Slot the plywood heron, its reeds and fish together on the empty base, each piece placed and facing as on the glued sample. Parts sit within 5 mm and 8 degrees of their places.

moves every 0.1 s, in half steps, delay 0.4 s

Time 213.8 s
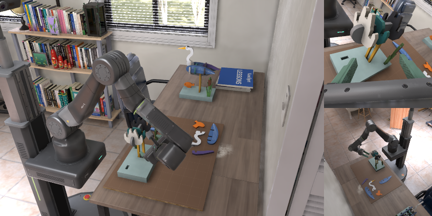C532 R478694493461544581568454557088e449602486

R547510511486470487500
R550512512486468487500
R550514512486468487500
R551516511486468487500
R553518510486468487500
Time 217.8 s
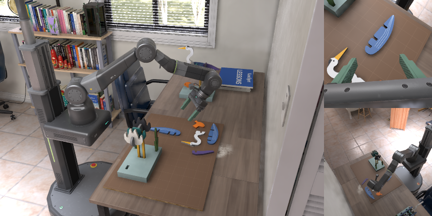C532 R521711576441580493467483593088e471627595

R511506503498494496500
R525516509496486493500
R539522518493480490500
R547526525492476489500
R552528529492474489500
R551528532492476489500
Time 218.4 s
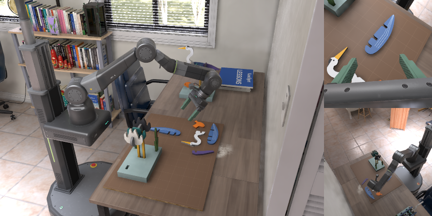C532 R521711576442581492465484592088e472627596

R542526532493478490500
R533524528494480492500
R521524518495484496500
R511524508496488497500
R504514503
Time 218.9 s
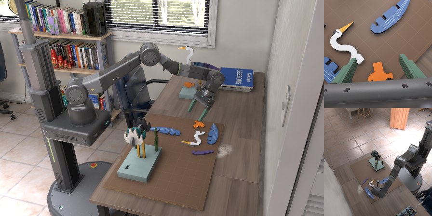C532 R534718583453585475445495584088e476636605

hold
hold
hold
hold
hold
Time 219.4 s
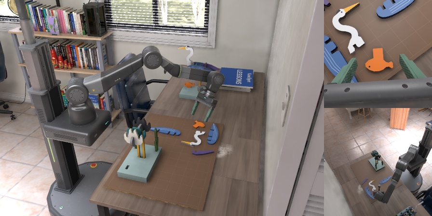C532 R540725588460585465435500576088e477642610

R498498496
hold
R496498497
hold
R497498499
R497506499
R498520501
R498532501
